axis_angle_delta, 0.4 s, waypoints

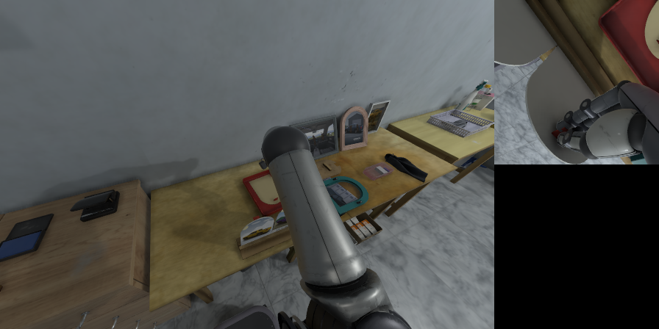R 379 -304 181, -98 -4 -18, 18 1 -98, 0, tips 12 35 105, 20 44 106, 5 46 105, -8 34 53. Base. Head -22 44. Camera 128 -32 682, 67 -27 -69, -37 -93 0

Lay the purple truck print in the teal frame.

position: -0.1 0.0 2.9; rotation: 0.27 0.95 0.15 0.1; thumb: 0.3 1.6 -0.7; index: -0.2 -0.8 -0.4; middle: -0.1 -0.7 -0.4; ring: 0.0 0.0 -0.2
head: 0.2 0.0
